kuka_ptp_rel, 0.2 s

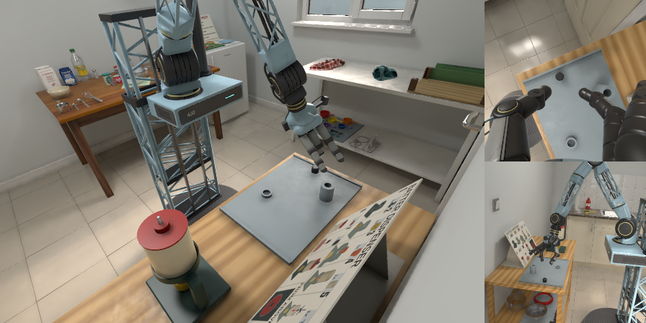R joints 17 29 27 132 33 12 2, 575 148 929, 17 34 -92, 88 -48 -1, 51, tips 0 -38 176, 30 125 157, 0 36 178, -30 125 157. Torso joints 527. Camera 935 -530 1418, -59 55 -59, 72 69 -7

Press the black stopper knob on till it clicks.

PTP_REL {A1 -2.15, A2 3.89, A3 -0.14, A4 -2.18, A5 -3.61, A6 0.34, A7 -3.21}
GRIP(51.5)
